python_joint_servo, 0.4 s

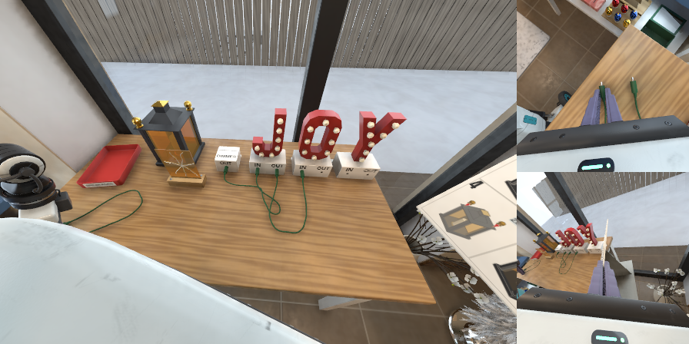R joints 86 90 -68 64 -40 87 -35, 462 -522 301, 54 68 -50, 47 -73 -49, 3. L joints 76 121 -100 121 -104 86 -24, 108 575 17, -31 15 -94, 45 90 0, 13. Torso joints 281. Base. Head 21 48. Camera 144 29 488, 62 24 -74, 37 -93 0
right.servo_j([1.502, 1.564, -1.194, 1.126, -0.694, 1.526, -0.619])
right.gripper.move(0.003)
left.servo_j([1.323, 2.114, -1.742, 2.107, -1.810, 1.492, -0.426])
left.gripper.move(0.013)
torso.move(0.281)
base.move(0.000, 0.000, 0.000)
head.move(0.375, 0.839)

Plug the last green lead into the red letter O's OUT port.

right.servo_j([1.503, 1.562, -1.192, 1.121, -0.693, 1.531, -0.614])
right.gripper.move(0.000)
left.servo_j([1.335, 2.222, -1.454, 2.140, -1.724, 1.692, -0.656])
left.gripper.move(0.000)
